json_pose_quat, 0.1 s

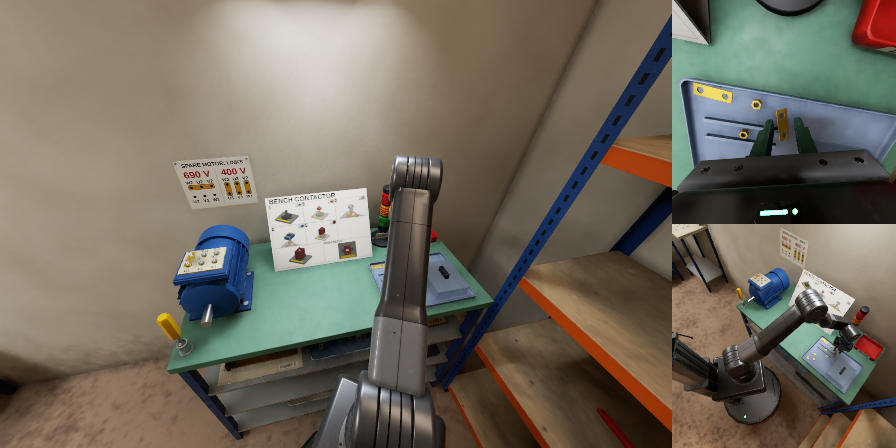R 678 33 38, 0 0 -100, 76 -65 0, 29. Base. Camera -86 34 739, 75 31 -59, 38 -93 0
{"arm": {"position": [0.678, 0.033, 0.038], "rotation": [0.000, -0.907, -0.421, 0.001], "gripper": 0.029}, "base": [0.000, 0.000, 0.000]}

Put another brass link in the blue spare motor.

{"arm": {"position": [0.677, 0.033, 0.027]}}
